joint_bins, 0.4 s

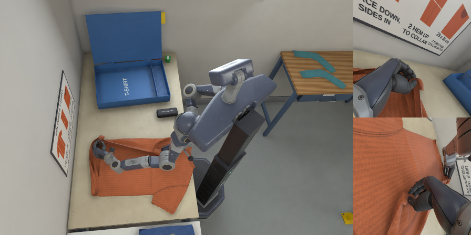R joints -34 55 -108 83 20 -69 56, 176 198 829, 27 -21 -94, 23 96 -15, 2, tips 17 44 121, 21 61 125, 4 60 125, -12 58 122, -28 61 109. L joints 69 19 -25 50 97 -45 -30, 519 475 853, 74 -56 -37, -61 -79 -3, 2, tips 15 -42 122, 21 -58 125, 4 -60 125, -12 -57 122, -28 -59 109. Torso joints 677. Base. Camera -293 788 2462, 33 -43 -84, -68 -72 10

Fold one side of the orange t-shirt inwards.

127 128 129 128 129 127 128 70 127 118 130 128 134 129 128 133 128 128 132 128 128 132 128 127 133 129 122 130 127 127 68 128 138 129 128 122 129 128 123 129 128 123 128 128 124 128 128 128 128 128
